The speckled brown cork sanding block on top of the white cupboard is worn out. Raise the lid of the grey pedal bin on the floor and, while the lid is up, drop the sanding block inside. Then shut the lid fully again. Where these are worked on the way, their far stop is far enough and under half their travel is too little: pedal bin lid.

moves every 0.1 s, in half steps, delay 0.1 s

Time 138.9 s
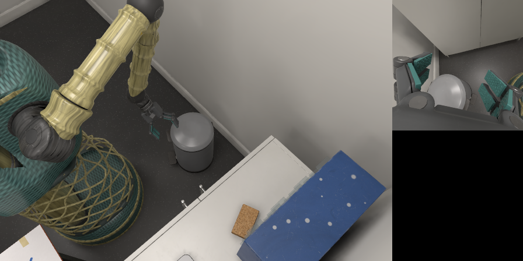C563 R454843428555575462416545469103e456681457

R467592547530488485500e514624522
R465592546530488485496e515632513
R465592546529486486500e513636506
R467594547531486488495
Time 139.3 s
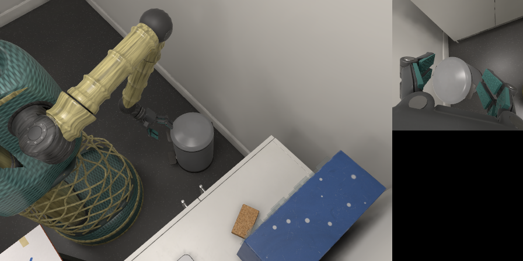C563 R446867440566574485426562475095e460716461

R467592547532486489500e492628504
R464590548532486489500e500634490
R471580541530488492500e487612494
R476566534525488493500e476584503
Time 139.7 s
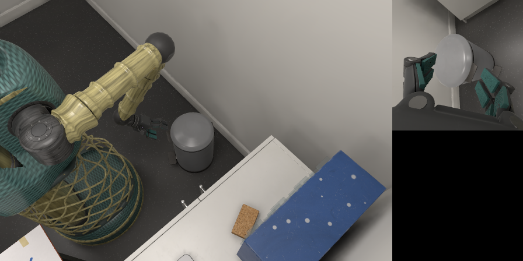C563 R439884449571570505432571483090e459737462

R485538524516492494500e477550505
R494516508
hold
hold
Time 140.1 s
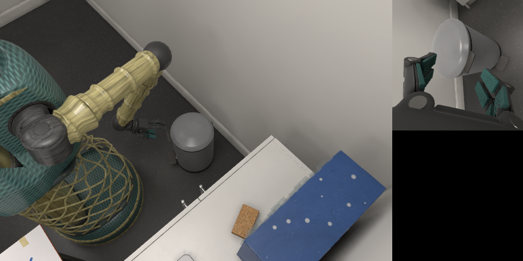C563 R436891453573567515435574487090e454750462

hold
hold
hold
R503500500
hold
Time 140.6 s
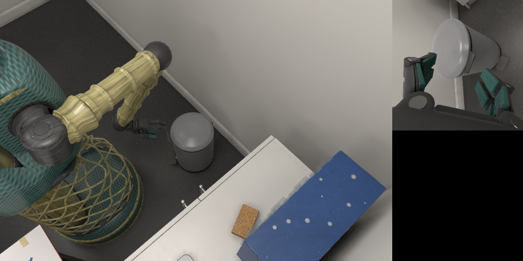C563 R437891453573567515434574487090e454750462

hold
R502504501500498500495
R512526504500498497500
R523554506501500496493
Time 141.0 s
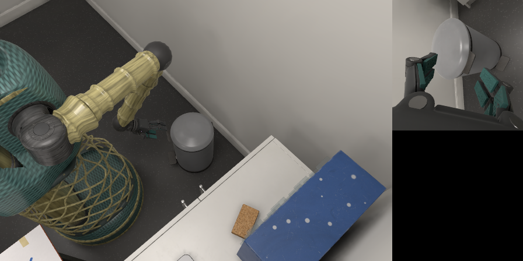C563 R438894453573566515435575486085e454751462

R533572509502500494500
R542572510502498494500e498558482
R551550511
R554518511
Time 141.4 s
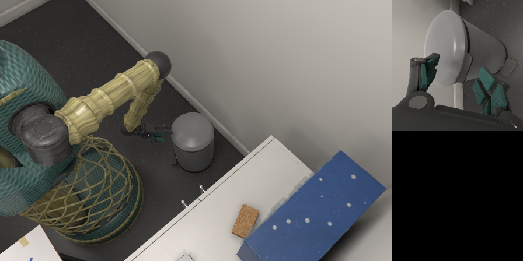C563 R447908455576563516438578487080e453762459

R537478509
R517444504
R512416504500500503500
R518400503499500504500e533398501
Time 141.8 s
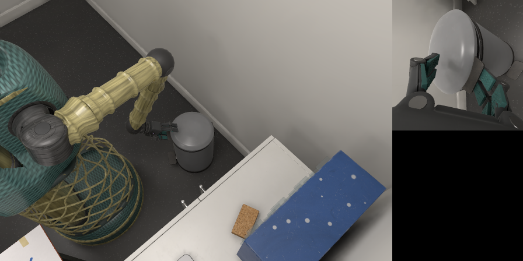C563 R452898456575564516437577487081e458751460

R525394506499500504500e535390495
R534396507498500503500e534386490
R545398510498502503500e530384485
R552402513499502504500
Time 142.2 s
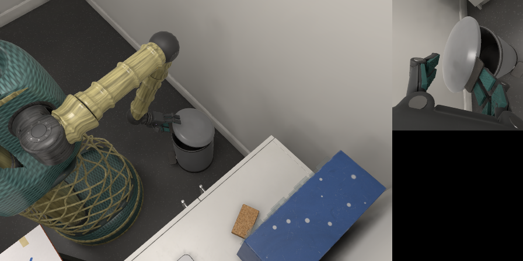C563 R458878457573567516435574485080e463733459

R561408514
R568414514500500503500
R574420516499500504500
R581428518499500504500
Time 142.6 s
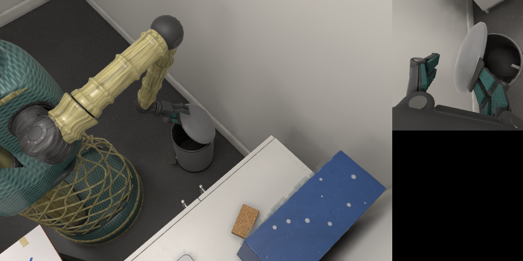C563 R471859460571569515432572486080e469708453

R587436520498500503500
R591444520499500504500
R597454522499500504500
R600464522499500504500
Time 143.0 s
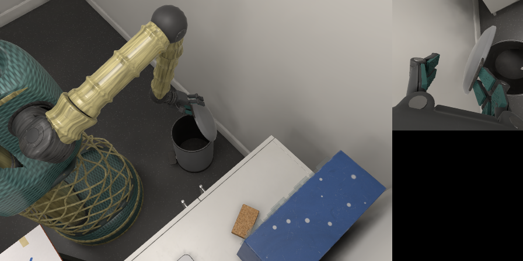C563 R493845465568572515430569485080e475686440

R597474522499500504500
R593480521499500504500
R578488518
R557494513499500502500
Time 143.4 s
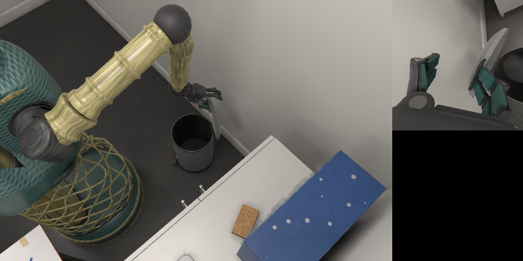C563 R513841469565574514427567485080e478681433

R530498506
hold
hold
hold
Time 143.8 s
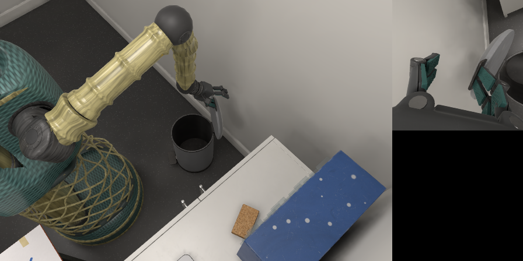C563 R517841470565575514427567484080e479681433

hold
hold
hold
R497500500
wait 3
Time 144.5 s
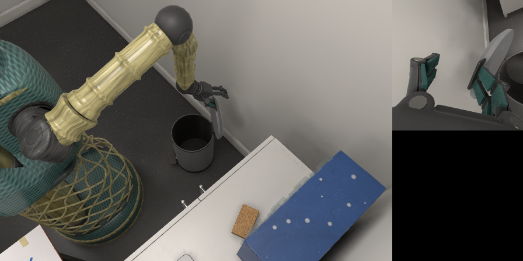C563 R517841470565575514427567484080e479681433

R492476480496506499500
R488452455490514497505
R494440432484520498500
R503442416481522499505
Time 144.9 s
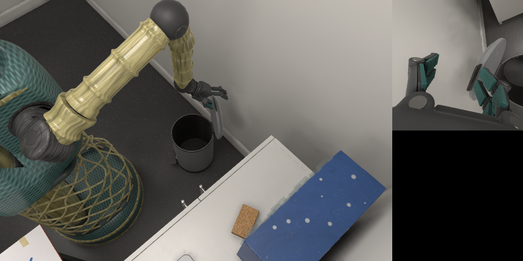C563 R515833462567575504426566486085e474672434

R513444406480524501500
R515446403480526503500
R515444403481526506500
R516446404481526506504
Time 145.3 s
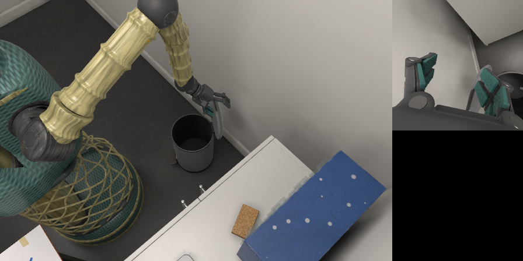C563 R517823444564575485424564490088e469663432

R519446403483526507500
R518446405483526507500
R518446405483526510500e502458452
R520448406485524511504e513460436
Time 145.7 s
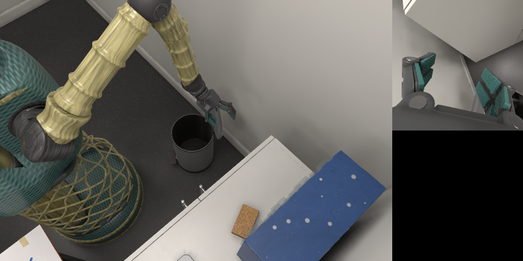C563 R522810421554575463418558498092e466650424

R521448405486524512500e520462426
R521448405486526512500e522466420
R521450405485526514500e524472414
R519452403487524515500e525476410
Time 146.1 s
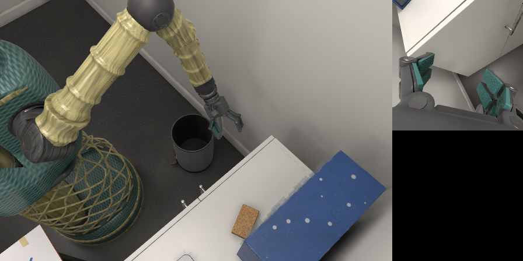C563 R526799401539575447414550508096e471642406

R522452403487524515500e524478407
R522452403487524515503e522484410
R522454403488524516500e521490412
R522456403490524517500e517492417
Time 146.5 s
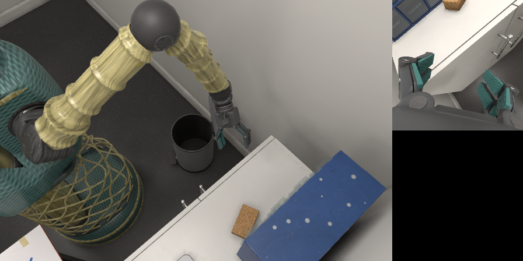C563 R530790382522574437411542518099e474639391

R522460403490524517500e518500422
R525464402490524517500e519504425
R526468401491524516500e520510431
R526470401491522516500e518512437
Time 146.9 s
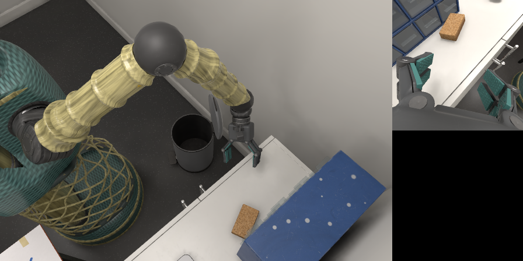C563 R535782361501572431410531531099e478638372

R523474401491522516500e518518439
R524478404492522514500e519522442
R523484416494518513500e518522454
R517488438496512509500e514518470
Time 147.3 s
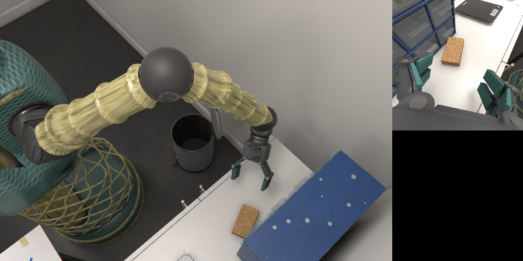C563 R541777340481568429413523545099e482641358

R508492469497506505500e508510486
R500496490
R499498502498500499500
hold
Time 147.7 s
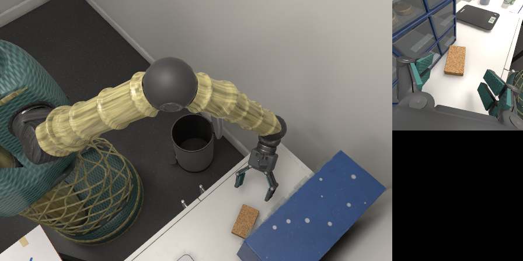C563 R542776333475566429415520548099e484644353

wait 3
R499498502
hold
hold
R493524478503500502495
R487552456505498506493
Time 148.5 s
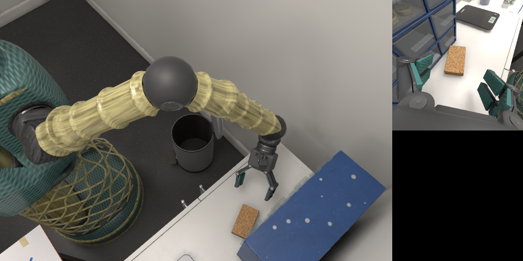C563 R542776334476566429415521548099e483644354

R482566443507498507500e520534458
R482562446505500506500e517532458
R481548457e514524470
R483532468502498501460
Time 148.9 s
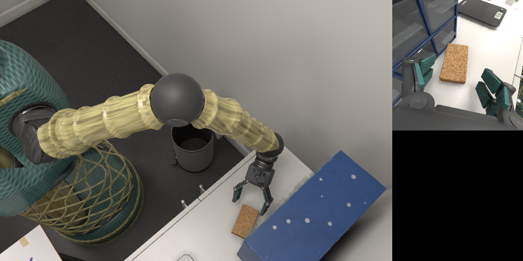C563 R539789322472567431414514548092e488651345

R489516485500498500460
R496508495500500500460
R499502502500500500490
R500502500501500498490
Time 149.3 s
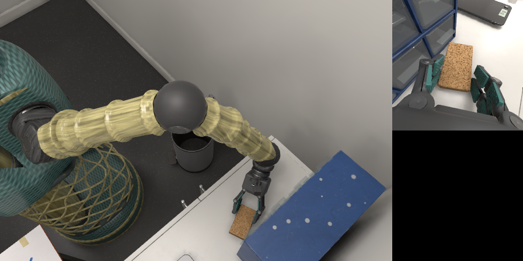C563 R537793319473567431413514548064e489652344

R498502499501500498490
hold
hold
hold
hold
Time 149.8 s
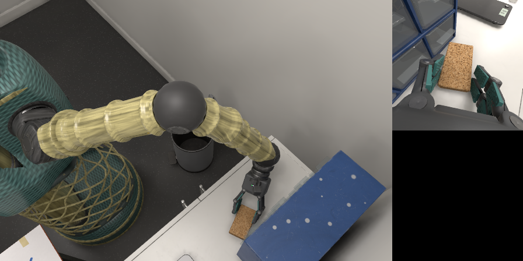C563 R537793319473568432413514548064e488652344

R494496515
R489486534
R480470545e486476520
R474456548e480468515
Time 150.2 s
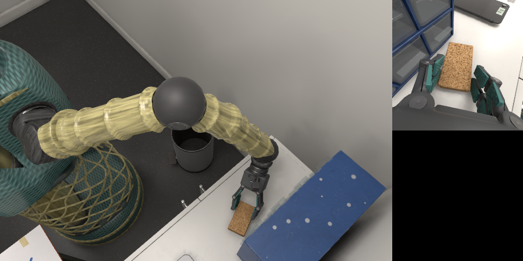C563 R535790324473568431413514548064e487649347

R476454542e476466513
R480464532e480474511
R488480516499502502500e491486506
Re499498504
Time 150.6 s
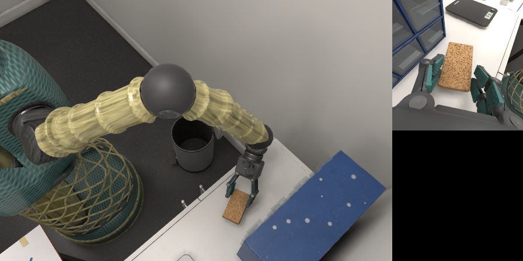C563 R531782331473568432413514548064e483643349

R499500502
hold
R497496505500498500500
R482492526500490497500
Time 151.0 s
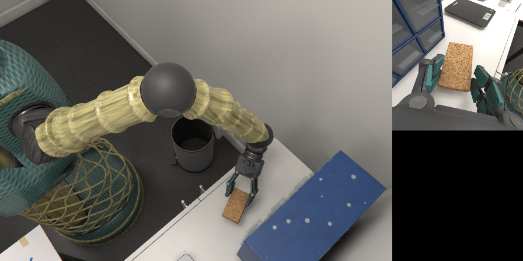C563 R531783332473568431413514548064e483643349

R465486553498480496500e477468540
R452480579496470495500e468458559
R444478590496466495500e462456568
R441484591498466496500e460462574
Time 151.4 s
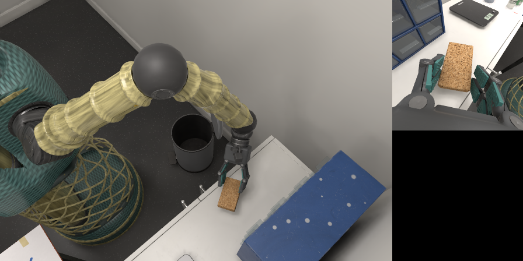C563 R523780344487567427407517532064e478637357

R444492590500466497500e461468576
R447500590500466497500e465474578
R445506591501464496500e468482580
R445514591501464496500e469490581
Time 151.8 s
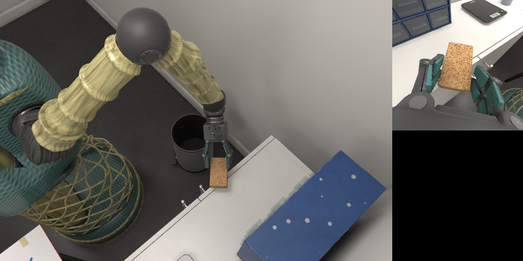C563 R511779364509566426402520506064e470630375

R447522592502464497500e473500584
R452534589503464500500e477510584
R453542587503462500500e481518589
R457550585506464499500e487528588
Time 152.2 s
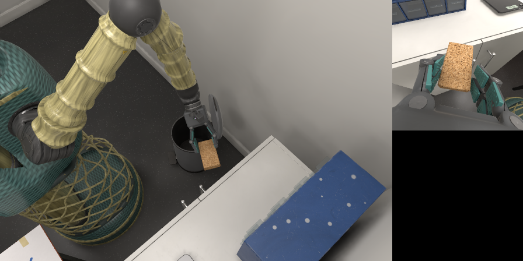C563 R499786386533566433406523476064e463631399

R460558582506464499500e492536587
R463566577507466500500e497546584
R465574573509468501500e499554580
R468578573509468501500e503562578
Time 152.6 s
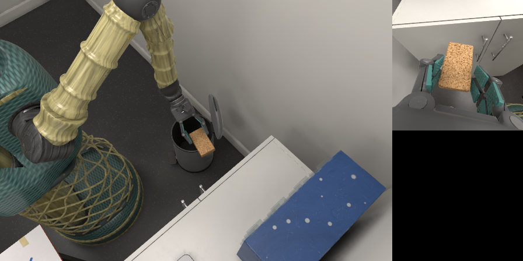C563 R491798401547569445413524456064e462637414

R470580570509470501500e507568573
R474584565509472501500e512574567
R478588563509472501500e515582562
R480590559509474501500e517588556
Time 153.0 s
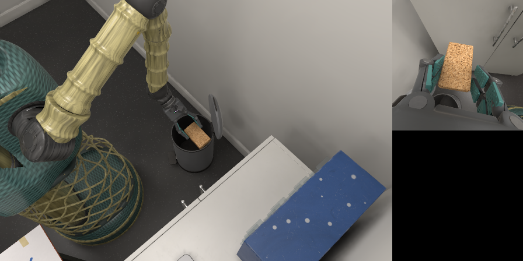C563 R485816416557572460425527440064e463652431

R481590558510476500500e516590550
R482594556510476500500e515596548
R484594554510478500500e513598544
R486594554510480500500e512598538
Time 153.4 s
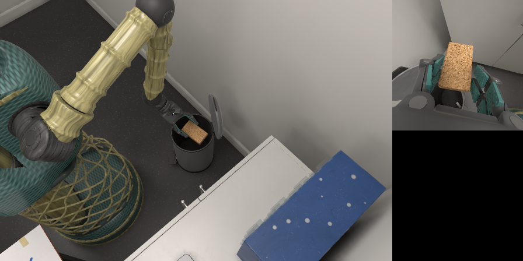C563 R480838430563574477438531428064e466677445

R486598551507480500500e508604537
R488598548507480500500e506604533
R491598547508482499500e505604528
R492598546507484497500e499604526
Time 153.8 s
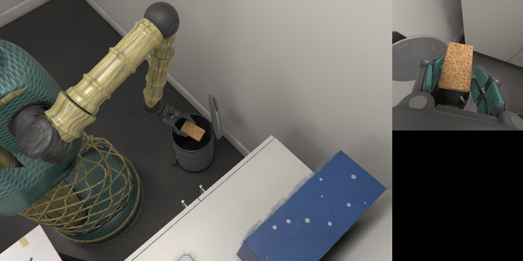C563 R477857439565575488447534423064e467693452

R493600544507486497500e497604522
R494600543506488499500
R497600539504488498500
R497602539503490495500
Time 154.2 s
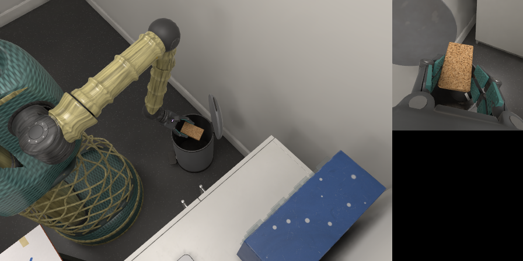C563 R475881450567575499456538419064e465721458

R498602538503490495500
R501600537502492497500e483600503
R500600534502494497500e481600499
R503584527501496496500e483586496
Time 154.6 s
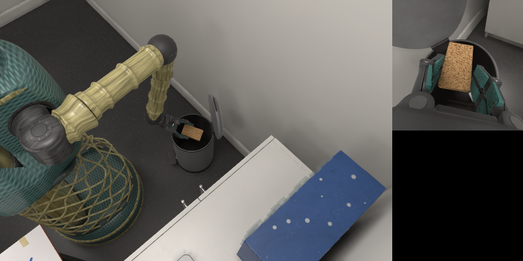C563 R473903458568573504461540417064e460744460

R503562520500496497500e486564495
R505534511e492534497
hold
R503500500
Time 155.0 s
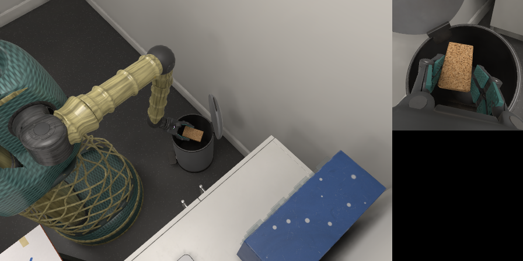C563 R474912460569572505463540416064e457752459

hold
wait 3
R501498498
hold
hold
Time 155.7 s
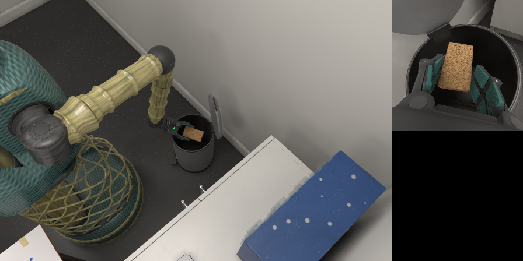C563 R474912460569572505463540416064e458752459

R500500500
hold
R500500500500500500528
hold
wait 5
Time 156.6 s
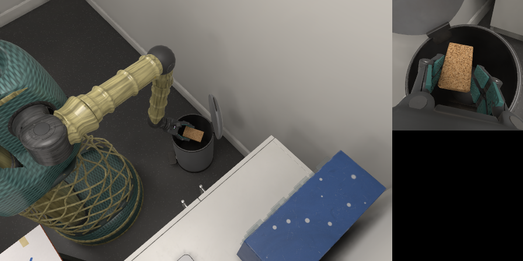C563 R474912460569572505463540416080e458752459

hold
hold
hold
hold
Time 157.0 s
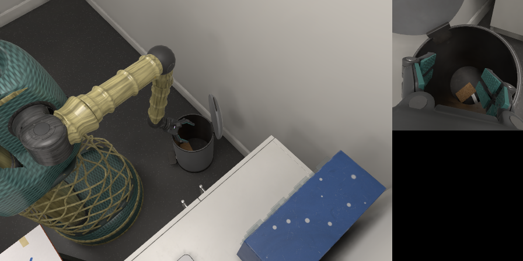C563 R474912460569572505463541416092e458752459

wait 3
R508468503508508503500
R518434505515516506497
R528410505521522508500
R530402506523524509496e559400466
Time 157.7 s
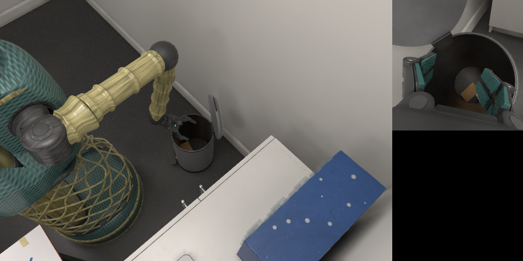C563 R477900461567574505454547425089e464740457

R533396509525524510500e561394455
R533396509525526510500
R534396507525526510500
R533396506525526510496e552400434
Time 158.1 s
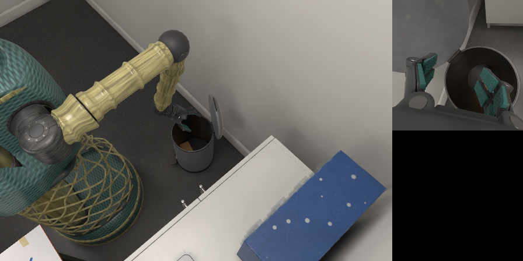C563 R484878463563578507438555445087e476716446

R531396508525524510500e551400424
R533394509525526510500
R536394508523526509500
R539404508522524511492
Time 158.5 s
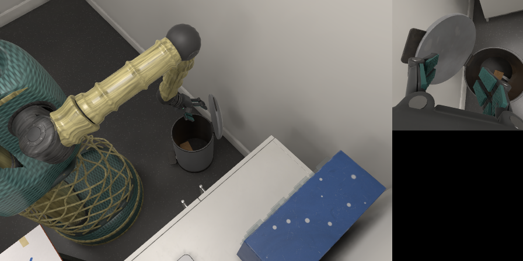C563 R490858464559580509426558465083e484700434

R560422513519520508500
R578450518514514505491
R578496518508506503500
R557532513503502500490
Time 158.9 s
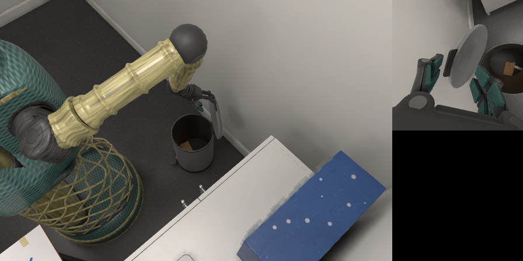C563 R504844467556582512420557483067e490685419

R504540501
R448530490501500496497
R411518481501500491500
R396518478503500490500
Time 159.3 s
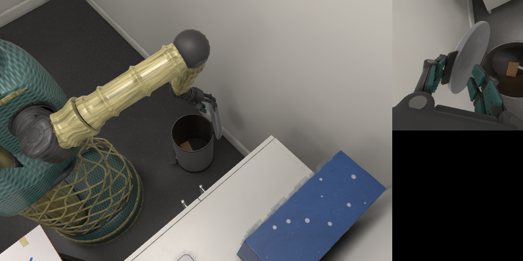C563 R502851467558581512421559484055e491692420

R394524477503500490500
R396530478503498490500
R394538477503498490500
R400546478502500487500e474588558
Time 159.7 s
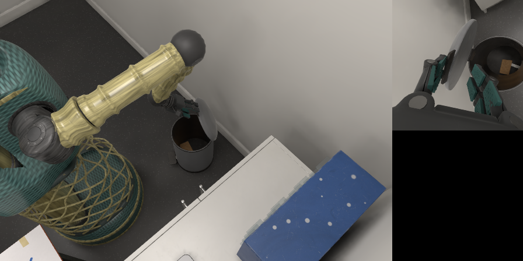C563 R477857461565575514427566485055e487705432

R411560481503500485500
R421572483503500485500
R430584485502500487500
R439590489504500488500
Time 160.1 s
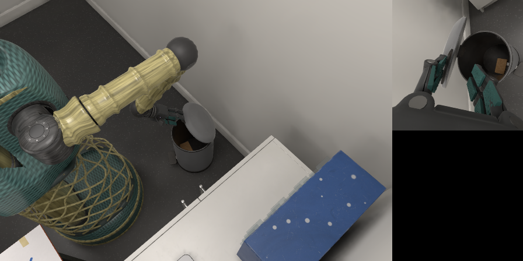C563 R459872458572567515434574486055e478729444

R451596490503500490500e455624529
R460598491503500490500e456622518
R470594494501500491500e459608510
R476588495501500491500e459596506
